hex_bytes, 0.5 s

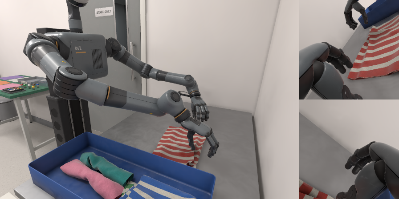R 201 383 536, 13 99 -7, 87 -15 -47, 50, tips 17 14 123, 27 80 124, 6 80 125, -16 80 121. L 271 405 843, 3 93 -37, -12 37 92, 57, tips 17 -10 124, 27 -84 125, 6 -84 125, -16 -84 121. Base. Camera 1260, 0 32 95, 100 0 0

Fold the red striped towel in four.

8077AB8468797FF7FF8037FF8108008037F08008007F28007FD7F080079F6A882C6C771352482F7FE7B47FA7FE8348008008287FA80382C800800800800
